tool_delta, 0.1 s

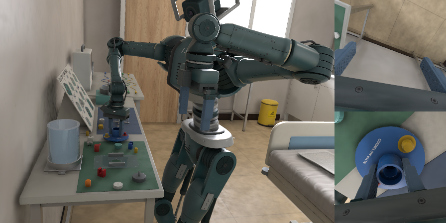R -197 513 1256, 1 100 0, -96 1 29, 39. L 81 217 667, 0 100 -1, 36 -1 -93, 110. Base. Camera 544, 2 30 95, 100 -8 0

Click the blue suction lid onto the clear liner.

R500500489500500500490 L500500500
